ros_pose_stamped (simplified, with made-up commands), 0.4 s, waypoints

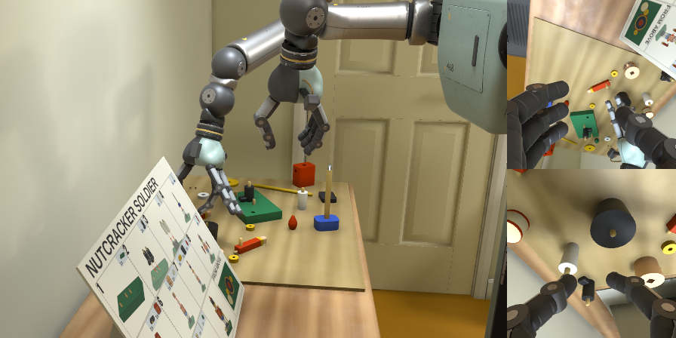R 692 -12 103, 24 31 -92, -89 46 -7, 28, tips 0 -24 145, 23 99 132, 0 22 147, -23 102 129. L 517 180 302, 3 -24 -97, 100 9 1, 45, tips 0 33 145, 23 -30 146, 0 -30 146, -23 -30 146. Base. Camera 668 1179 590, -8 -94 -32, -100 8 2
right_pose: {position: {x: 0.6921, y: -0.0125, z: 0.1031}, orientation: {x: -0.517, y: 0.833, z: 0.070, w: 0.184}}
right_gripper: {position: 0.0280}
right_thumb: {thumb_x: 0.0000, thumb_y: -0.0236, thumb_z: 0.1452}
right_index: {index_x: 0.0230, index_y: 0.0995, index_z: 0.1319}
right_middle: {middle_x: 0.0000, middle_y: 0.0221, middle_z: 0.1465}
right_ring: {ring_x: -0.0230, ring_y: 0.1024, ring_z: 0.1294}
left_pose: {position: {x: 0.5168, y: 0.1797, z: 0.3017}, orientation: {x: 0.672, y: 0.731, z: -0.080, w: 0.094}}
left_gripper: {position: 0.0453}
left_thumb: {thumb_x: 0.0000, thumb_y: 0.0327, thumb_z: 0.1447}
left_index: {index_x: 0.0230, index_y: -0.0303, index_z: 0.1463}
left_middle: {middle_x: 0.0000, middle_y: -0.0303, middle_z: 0.1463}
left_ring: {ring_x: -0.0230, ring_y: -0.0303, ring_z: 0.1463}
base: {forward: 0.0000, left: 0.0000, turn_left: 0.000}

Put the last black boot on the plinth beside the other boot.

right_pose: {position: {x: 0.7673, y: 0.0984, z: 0.0879}, orientation: {x: -0.339, y: 0.894, z: 0.101, w: 0.274}}
right_thumb: {thumb_x: 0.0000, thumb_y: -0.0237, thumb_z: 0.1452}
right_index: {index_x: 0.0230, index_y: 0.1039, index_z: 0.1276}
right_middle: {middle_x: 0.0000, middle_y: 0.0222, middle_z: 0.1465}
right_ring: {ring_x: -0.0230, ring_y: 0.1028, ring_z: 0.1293}
left_pose: {position: {x: 0.5162, y: 0.1804, z: 0.3016}, orientation: {x: 0.671, y: 0.731, z: -0.080, w: 0.093}}
left_gripper: {position: 0.0450}
left_thumb: {thumb_x: 0.0000, thumb_y: 0.0321, thumb_z: 0.1445}
left_index: {index_x: 0.0230, index_y: -0.0303, index_z: 0.1459}
left_middle: {middle_x: 0.0000, middle_y: -0.0303, middle_z: 0.1459}
left_ring: {ring_x: -0.0230, ring_y: -0.0303, ring_z: 0.1459}
base: {forward: 0.0001, left: 0.0001, turn_left: 0.000}
